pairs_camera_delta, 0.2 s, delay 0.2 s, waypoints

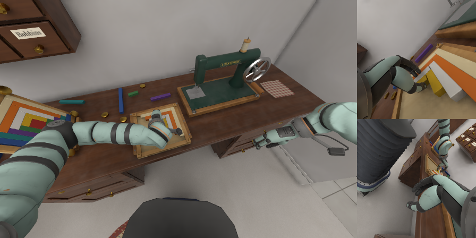R 325 103 454, 1 57 82, -100 -3 4, 26, tips 13 20 104, 20 59 105, 6 59 105. L -95 6 580, -8 26 96, 28 93 -22, 25, tips 13 -20 104, 20 -58 105, 5 -58 105. Base. Head 3 41. Camera 512, -1 -57 -82

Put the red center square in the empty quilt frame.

R: position x=+0 y=+0 z=+0 rotation rx=+0.1 ry=+0.0 rz=+0.3 grip=-1 thumb thumb_x=-1 thumb_y=+0 thumb_z=+0 index index_x=+0 index_y=-1 index_z=+0 middle middle_x=+0 middle_y=-1 middle_z=+0 | L: position x=+0 y=-2 z=-3 grip=-1 thumb thumb_x=-1 thumb_y=+0 thumb_z=+0 index index_x=+0 index_y=+0 index_z=+0 middle middle_x=+0 middle_y=+0 middle_z=+0 | base forward=+0 left=+0 turn_left=+0.0
